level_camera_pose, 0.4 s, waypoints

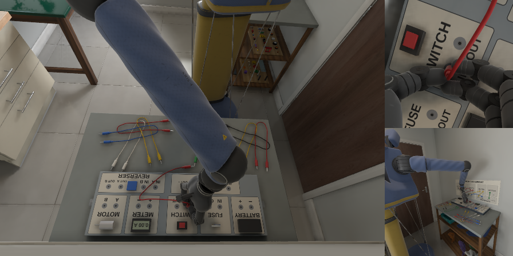R 47 757 118, -20 97 -15, -30 8 95, 0, tips 0 -13 158, 15 12 161, -15 0 156. Base. Camera 793, 7 86 51, 100 -8 0
R512689279480597485470508595000t500500500i500500500m500500500 B500500500

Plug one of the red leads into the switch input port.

R513682281480597485470508595021t500486501i500513499m500521502
